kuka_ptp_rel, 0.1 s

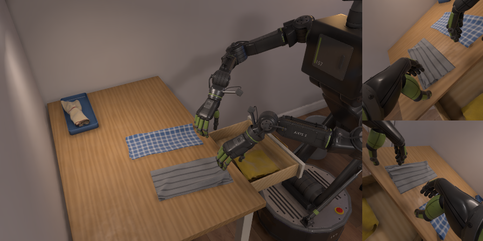R joints 62 33 -68 85 54 -57 30, 592 -95 868, -1 12 -99, 92 38 3, 48, tips 14 15 124, 21 78 126, 4 78 125, -13 79 122, -27 81 109. L joints 60 27 -65 82 44 -62 38, 603 82 855, -1 -8 -100, -96 26 -1, 60, tips 15 -9 124, 21 -84 125, 4 -84 125, -12 -84 122, -27 -87 109. Torso joints 409. Base. Camera 1094 753 1672, -32 -73 -60, -91 42 -4

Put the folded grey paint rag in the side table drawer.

R: PTP_REL {A1 0.37, A2 -0.58, A3 0.58, A4 -1.78, A5 0.58, A6 -0.37, A7 -1.62}
L: PTP_REL {A1 0.81, A2 -1.39, A3 -0.12, A4 -2.49, A5 -0.38, A6 -0.39, A7 0.11}
L: GRIP(59.5)
